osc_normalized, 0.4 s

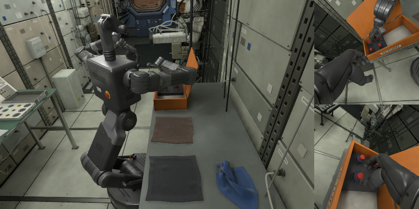R 485 88 123, 3 2 -100, 89 45 3, 39, tips 15 20 124, 23 74 125, 6 74 125, -10 40 66, -22 39 59. L 343 289 290, 0 1 -100, -82 58 1, 41, tips 15 -19 124, 24 -75 125, 6 -75 125, -10 -40 66, -22 -39 59. Base. Camera -482 -910 797, 55 63 -55, 72 -69 -7

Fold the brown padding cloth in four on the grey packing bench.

[-0.164, -0.191, 0.299, -0.014, 0.017, -0.075, 0.18, 0.000, 0.000, 0.000, 0.000, 0.000, 0.000, 0.000, 0.000, 0.000, 0.000, 0.000, 0.000, 0.000, 0.000, 0.000, 0.000, 0.000, 0.000, 0.000, 0.000, 0.000, 0.13, 0.000, 0.000, 0.000, 0.000, 0.000, 0.000, 0.000, 0.000, 0.000, 0.000, 0.000, 0.000, 0.000, 0.000, 0.000, 0.000, 0.000, 0.000]
